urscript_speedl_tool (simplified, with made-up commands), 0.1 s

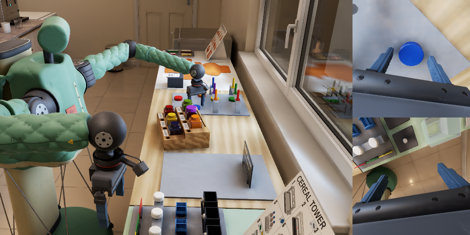R -148 568 686, 0 100 0, -17 0 -99, 110. L 133 827 1928, 0 100 0, -91 0 -42, 76. Base. Camera 860, 1 43 90, 100 -2 0

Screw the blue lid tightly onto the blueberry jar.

right: speedl(in_tool([0.000, 0.000, 0.000, 0.00, 0.00, 0.00]), a=5)
right: rq_move(0)
left: speedl(in_tool([-0.002, 0.000, 0.024, 0.00, 0.00, 0.00]), a=5)
left: rq_move(159)
set_base([0.000, 0.000, 0.00])
